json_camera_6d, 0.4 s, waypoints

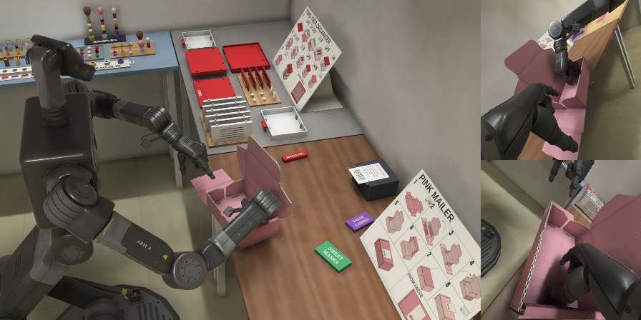R 28 206 1724, 0 76 65, -25 -63 73, 31, tips 15 15 124, 15 79 125, 6 43 74, -10 41 66, -22 39 59. L -140 47 1783, 23 82 52, -85 -9 52, 72, tips 15 12 123, 15 -106 124, 6 -44 74, -10 -40 66, -22 -39 60. Base. Camera 2088, 1 -76 -65
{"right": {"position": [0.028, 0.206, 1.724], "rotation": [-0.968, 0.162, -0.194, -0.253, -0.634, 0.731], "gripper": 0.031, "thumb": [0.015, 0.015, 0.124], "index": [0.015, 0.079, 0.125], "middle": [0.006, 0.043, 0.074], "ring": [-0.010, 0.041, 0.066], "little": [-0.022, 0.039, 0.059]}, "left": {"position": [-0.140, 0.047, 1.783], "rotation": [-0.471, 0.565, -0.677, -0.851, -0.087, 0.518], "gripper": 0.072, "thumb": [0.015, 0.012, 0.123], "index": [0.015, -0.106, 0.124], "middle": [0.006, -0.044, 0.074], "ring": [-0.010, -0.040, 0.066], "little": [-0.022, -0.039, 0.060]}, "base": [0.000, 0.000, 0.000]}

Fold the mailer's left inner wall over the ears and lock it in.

{"right": {"position": [0.026, 0.215, 1.729], "rotation": [-0.968, 0.155, -0.200, -0.252, -0.624, 0.740], "gripper": 0.011, "thumb": [0.015, 0.024, 0.123], "index": [0.016, 0.071, 0.125], "middle": [0.006, 0.043, 0.068], "ring": [-0.010, 0.041, 0.061], "little": [-0.020, 0.040, 0.055]}, "left": {"position": [-0.140, 0.046, 1.784], "rotation": [-0.471, 0.565, -0.677, -0.851, -0.088, 0.518], "gripper": 0.071, "thumb": [0.015, 0.012, 0.123], "index": [0.016, -0.106, 0.123], "middle": [0.006, -0.044, 0.074], "ring": [-0.010, -0.040, 0.066], "little": [-0.021, -0.039, 0.059]}, "base": [0.000, 0.000, 0.000]}
